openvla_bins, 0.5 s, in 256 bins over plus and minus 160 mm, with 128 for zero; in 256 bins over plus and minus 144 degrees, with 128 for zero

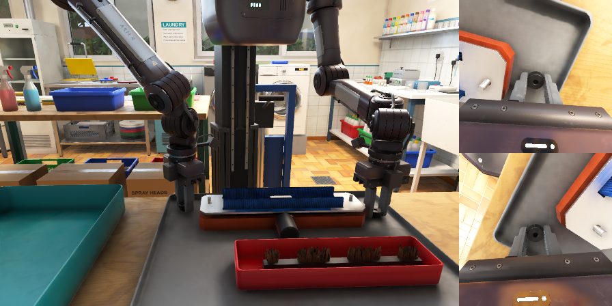R -110 127 734, 0 95 31, 64 23 -73, 27. L 346 136 703, 0 95 31, 98 -7 21, 27. Base. Camera 366, 0 -95 -31

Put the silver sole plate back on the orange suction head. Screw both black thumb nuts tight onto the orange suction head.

129 109 121 128 128 128 0 127 110 122 128 128 128 1 128 128 128
